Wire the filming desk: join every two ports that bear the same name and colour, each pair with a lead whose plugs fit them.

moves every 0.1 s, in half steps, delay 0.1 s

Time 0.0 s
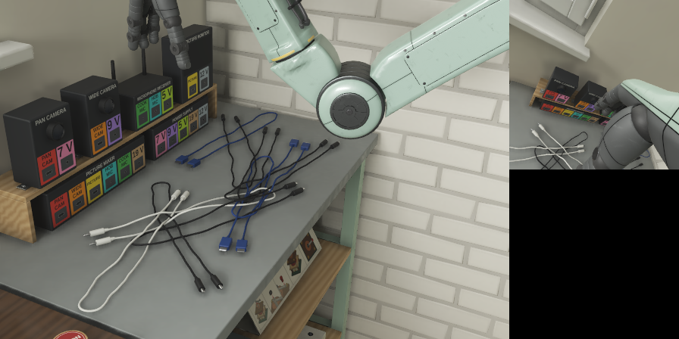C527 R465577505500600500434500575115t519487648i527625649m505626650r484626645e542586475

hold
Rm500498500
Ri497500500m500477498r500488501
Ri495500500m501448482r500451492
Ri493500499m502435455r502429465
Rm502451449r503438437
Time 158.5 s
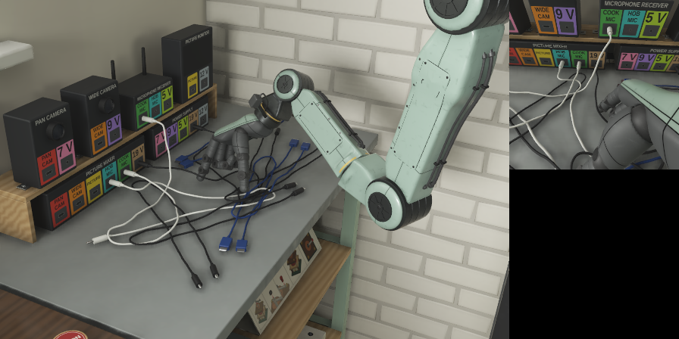C527 R489667560478585453426517565082t519487647i520624649m508552590r486548580e574647506

R511464528
R510470524
R504482513
hold
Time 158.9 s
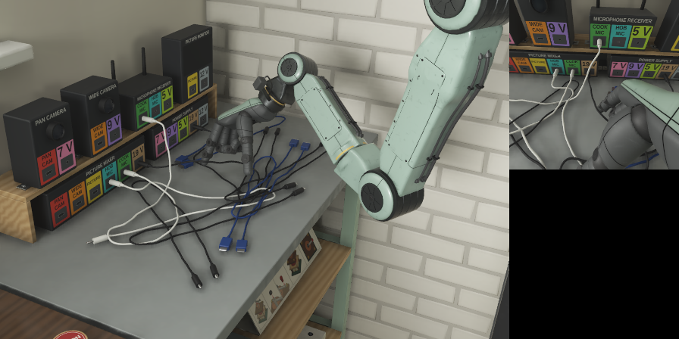C527 R491660566478585453426517565082t519487647i520624649m508552590r486548580e571646511

hold
R500500500
hold
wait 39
R497506492506498494500
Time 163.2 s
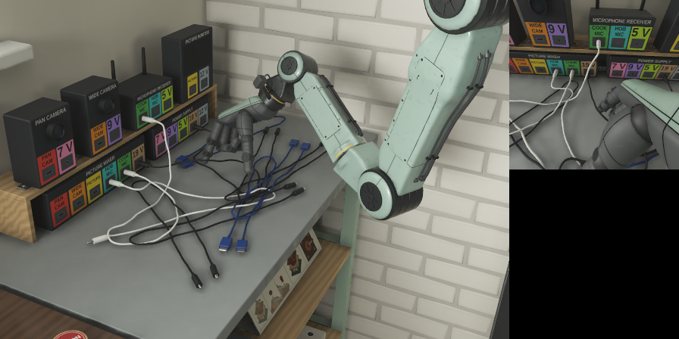C527 R491660566478585453426517565082t519487647i520624649m508552590r486548580e571646512

R496514487512496485500
R494520481516494480500
R492520477520494478500
R494520477520494477500
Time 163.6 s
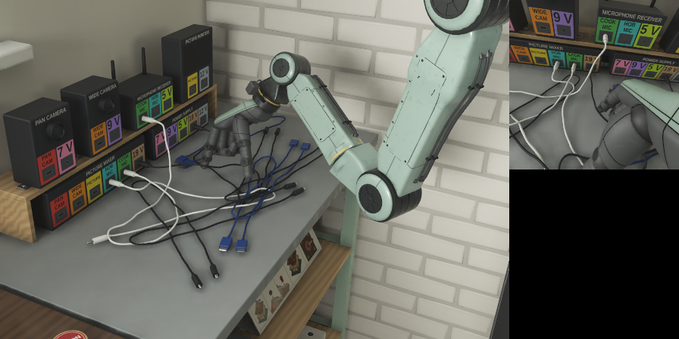C527 R490663564488590459426519565082t519487647i520624649m508552590r486548580e570646510

R496520480521494476500
R493518485521492476500
R494516489521492476500
R494512500516494480500
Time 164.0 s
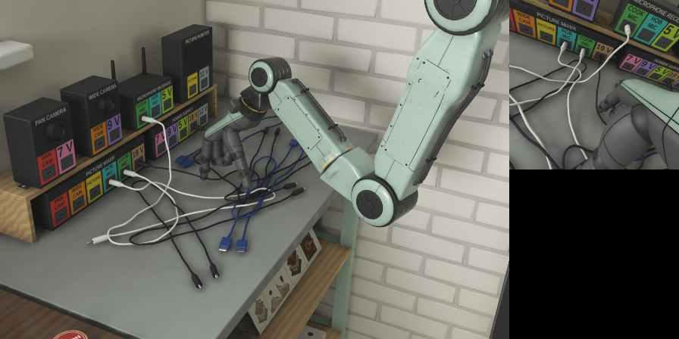C527 R490667560506596474427522564082t519487647i520624649m508552590r486548580e567646507

R494508513512496485500
R492502528
R491498537
R492490539
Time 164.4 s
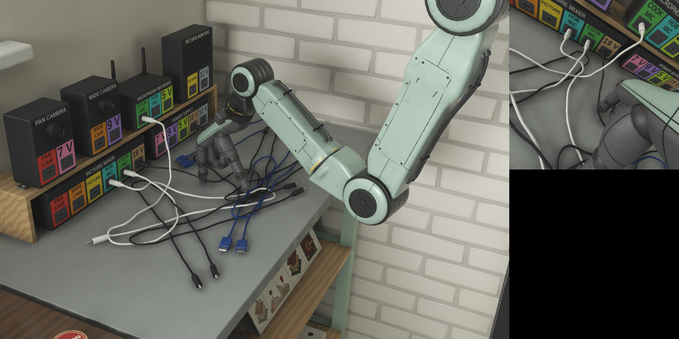C527 R489669563518597484427524564082t519487647i520624649m508552590r486548580e563645508

R491482535
R492472528
R494466519
R496466514
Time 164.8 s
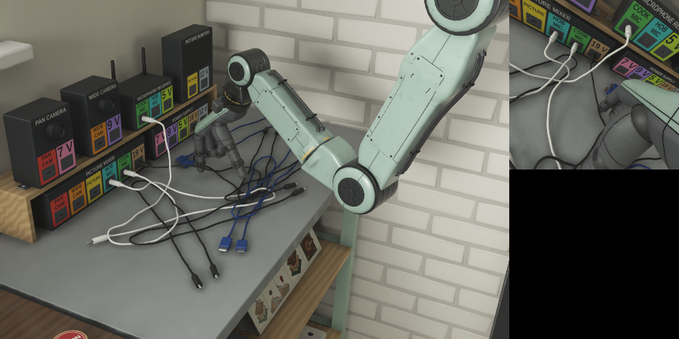C527 R487665570518597483427524564082t519487647i520624649m508552590r486548580e559643514

R499472509
R499482504
hold
hold
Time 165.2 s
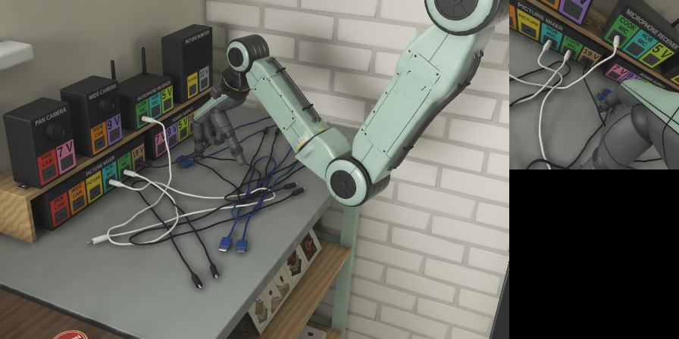C527 R486659573518597484427524564082t519487647i520624649m508552590r486548580e556641517

hold
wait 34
R509504489500488500500
R518510477502476499500
R524512471502470499500
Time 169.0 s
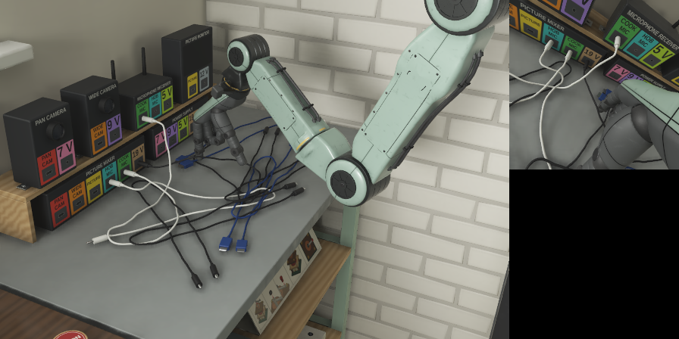C527 R487660572518597484425524562082t519487647i520624649m508552590r486548580e556641516

R525512466500466500500
R521516470498460501500
R520516477498456501500
R516516480501454502500
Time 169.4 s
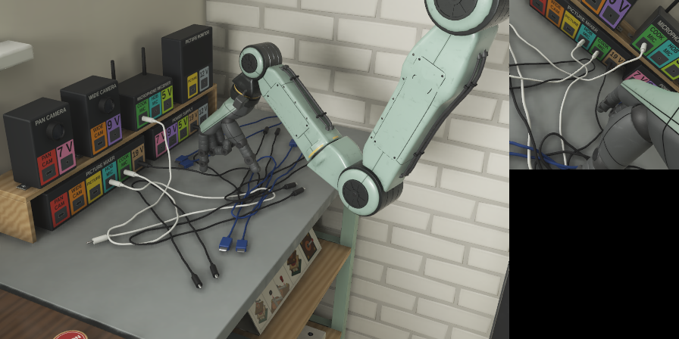C527 R492663565522597491411523540082t519487647i520624649m508552590r486548580e562644512

R515516482501452502500
R513516487503452501500
R507514496503452501500
R503512503505452503500
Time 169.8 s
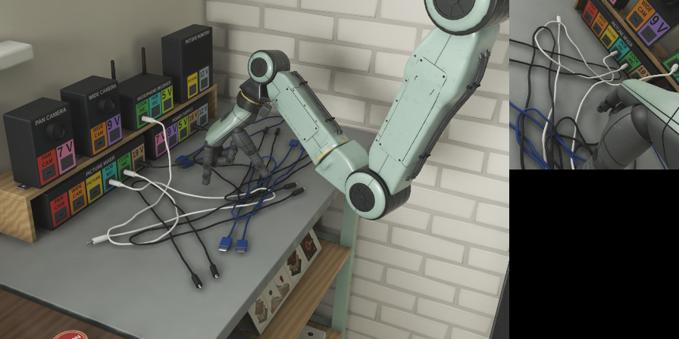C527 R496666562522598500403522506082t519487647i520624649m508552590r486548580e565645511

R500512506508452504500
R499510509508452504500
R498508513509454503500
R496506518509454503500
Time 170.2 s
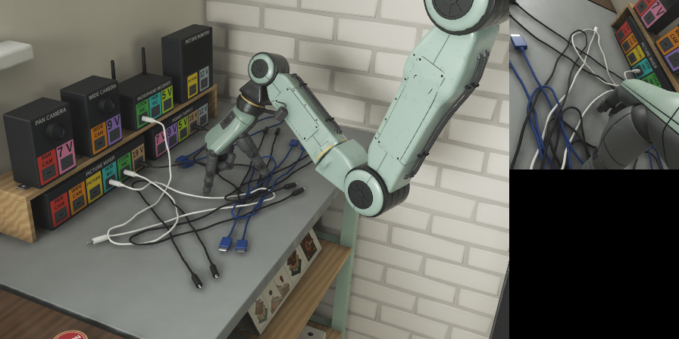C527 R496669564517598513407520471082t519487647i520624649m508552590r486548580e564644513

R496502525508458504500
R501492534503476503500
R507484540497498499500
R511474539491516497500
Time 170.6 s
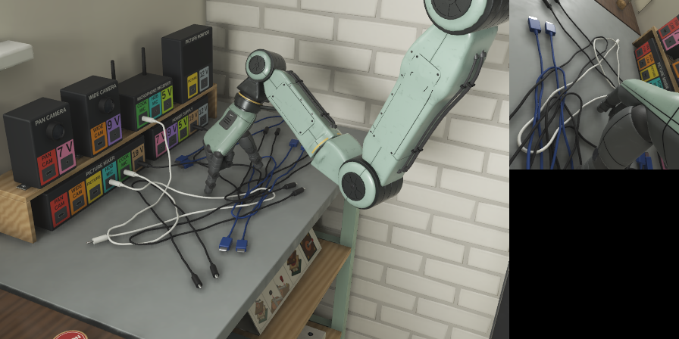C527 R495669569510597522418520447082t519487647i520624649m508552590r486548580e562642518

R509468533484526497500
R509466527480534496500
R507468521477538495500
R506472517480534496500
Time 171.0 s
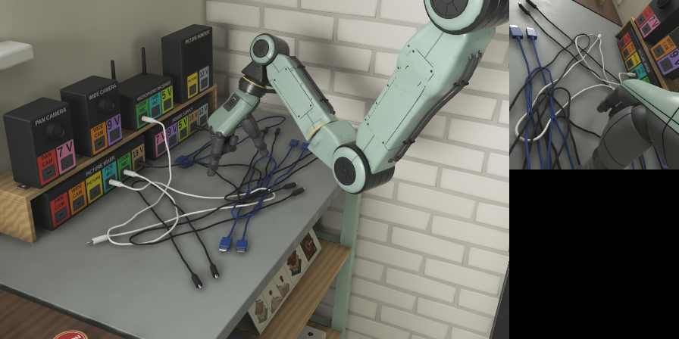C527 R497663576515598509410517460082t519487647i520624649m508552590r486548580e559639526

R505478515484528497500
R503486508491516499500
R503496501497504499500
hold
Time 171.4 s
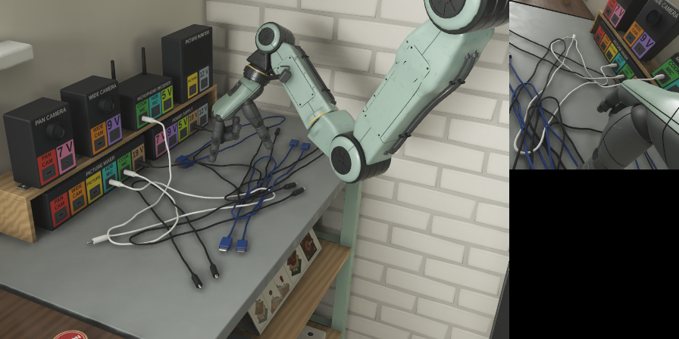C527 R498658579517598493404515477082t519487647i520624649m508552590r486548580e559637531

hold
hold
hold
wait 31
R482506510498504501500t500506501i500498501
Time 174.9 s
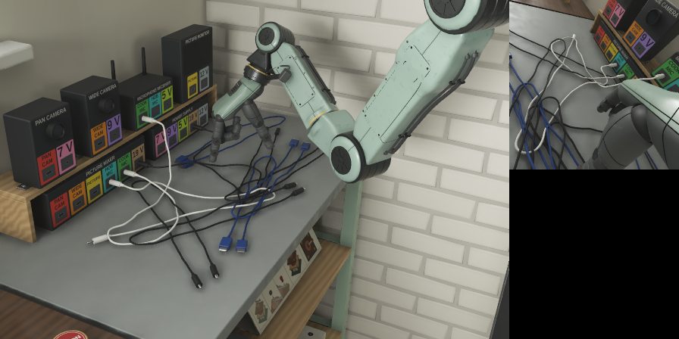C527 R498658579518598494404516477082t519487647i520624649m508552590r486548580e559637531

R467512522496510501500t500509501i500494501
R458514531490522501500t500512501i500491501
R455514536484534503500t500511500i500490500
R454514540483542506500t500511500i500490500
